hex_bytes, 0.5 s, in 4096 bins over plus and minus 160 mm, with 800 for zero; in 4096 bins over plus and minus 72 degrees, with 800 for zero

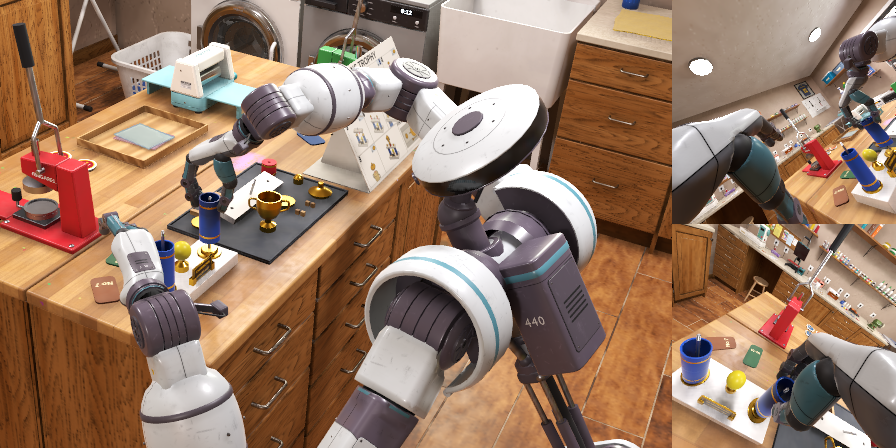R -186 922 1633, 0 100 0, -90 0 44, 35, tips 21 30 153, 34 85 155, 9 85 154. L -286 859 1271, -38 66 65, 33 75 -57, 119, tips 21 14 152, 30 -130 154, 6 -130 154. Base. Camera 1081, 4 51 86, 100 -8 0

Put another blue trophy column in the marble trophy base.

7FE8058A88017FE7F3D3C800800800800800800800800800800800800800800800000800800800800800800800800800800800800
